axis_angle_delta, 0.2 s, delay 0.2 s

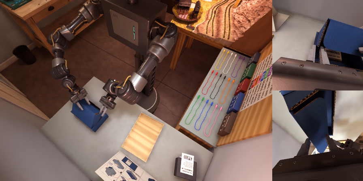R 607 -5 178, 16 47 -87, -98 -1 -19, 52. L 569 106 120, 84 2 -55, 5 -100 3, 14. Base. Camera 663 536 1088, -36 -32 -88, -63 78 -3

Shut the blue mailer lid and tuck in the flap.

right position: -0.8 0.0 -1.2; rotation: 0.01 -1.00 0.00 5.5; gripper: 5.0
left position: -3.9 5.8 2.5; rotation: -0.43 0.89 0.14 14.3
base: 0.0 0.0 0.0
